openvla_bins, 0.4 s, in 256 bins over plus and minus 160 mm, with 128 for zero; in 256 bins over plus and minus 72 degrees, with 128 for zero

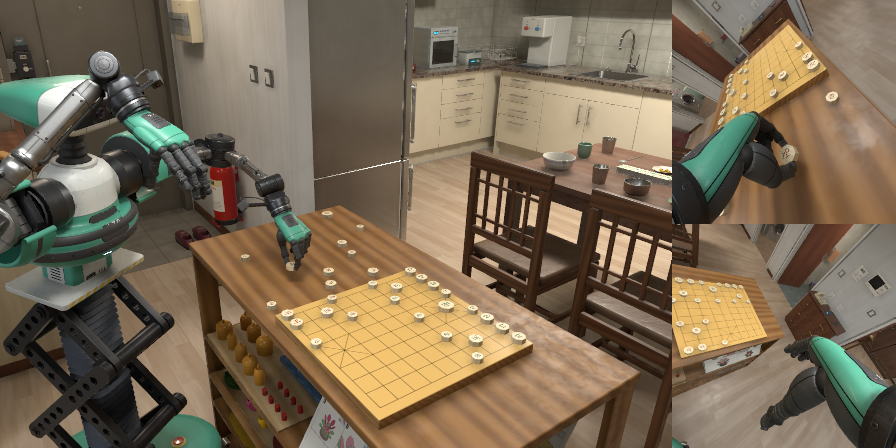R -282 -68 979, 2 92 40, 93 13 -35, 96, tips 15 -12 123, 21 106 124, 4 106 125, -13 107 122, -28 104 102. L -120 108 1501, 2 91 40, -65 -29 70, 13, tips 15 -27 124, 15 -67 125, 6 -44 65, -10 -41 57, -21 -41 53. Base. Camera 751, -2 -92 -40

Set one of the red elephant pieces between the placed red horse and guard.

128 128 128 128 128 128 255 128 128 128 128 128 128 128 128 128 128 128 128 128 128 128 142 149 43 128 160 142 0 127 128 128 128 128 128 128 127 127 127 127 128 128 127 127 128 128 128
